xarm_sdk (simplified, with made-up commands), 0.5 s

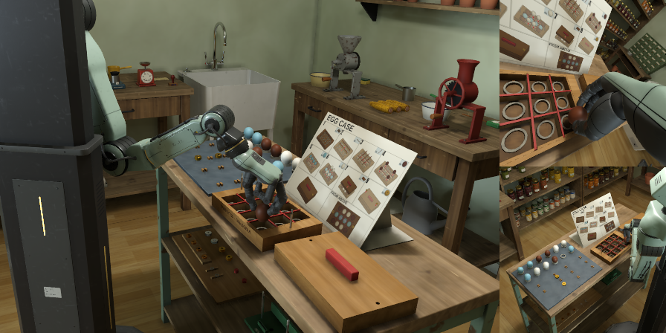R -58 -552 99, 0 0 -100, -18 -98 0, 29, tips 20 32 148, 31 81 150, 8 80 149, -14 52 67. Base. Camera -1223 -587 674, 93 6 -37, 8 -100 4
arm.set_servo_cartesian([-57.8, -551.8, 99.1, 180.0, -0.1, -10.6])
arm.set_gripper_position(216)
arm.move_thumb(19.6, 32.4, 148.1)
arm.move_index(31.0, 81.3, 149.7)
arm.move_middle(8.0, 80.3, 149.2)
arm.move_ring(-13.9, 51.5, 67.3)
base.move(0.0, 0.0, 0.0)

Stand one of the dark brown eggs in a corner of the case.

arm.set_servo_cartesian([-58.5, -552.1, 86.0, 180.0, -0.1, -11.0])
arm.set_gripper_position(110)
arm.move_thumb(20.6, 41.4, 146.1)
arm.move_index(30.0, 75.2, 148.7)
arm.move_middle(8.0, 76.3, 148.2)
arm.move_ring(-13.8, 50.8, 67.8)
base.move(0.2, 0.0, 0.0)
